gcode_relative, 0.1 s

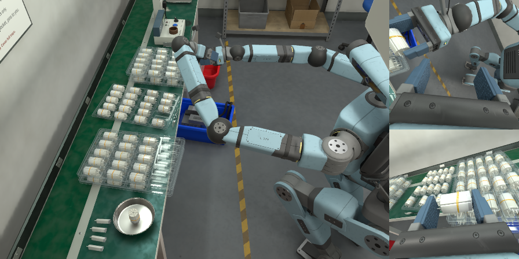R 829 235 175, 64 75 -15, 75 -66 -10, 61. L 723 292 264, -12 -79 -60, -93 -12 35, 82. Camera -209 1147 1119, 53 -44 -73, -65 -76 -1

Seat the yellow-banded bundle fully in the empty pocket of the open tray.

T1 G91 G1 X-9.3 Y-7.3 Z1.2 A3.2 B-0.1 C2.6 S51.2
T2 G91 G1 X-1.6 Y-8.4 Z-3.8 A-1.1 B-0.4 C-0.4 S81.6
